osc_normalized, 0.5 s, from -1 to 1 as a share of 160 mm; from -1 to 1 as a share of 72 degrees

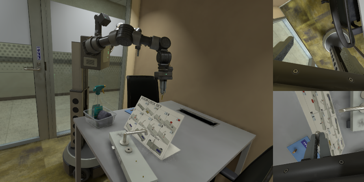R 628 -528 1099, 10 -16 -98, -86 -52 0, 7. L 426 468 1283, 0 0 -100, 0 -100 0, 110. Base. Camera 470 -1385 1313, -1 97 -26, 99 4 10

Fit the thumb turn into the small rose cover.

[-0.389, -0.506, -0.379, 0.001, 0.001, -0.034, 0.99, 0.000, 0.000, 0.000, 0.000, 0.000, 0.000, -1.00, 0.000, 0.000, 0.000]
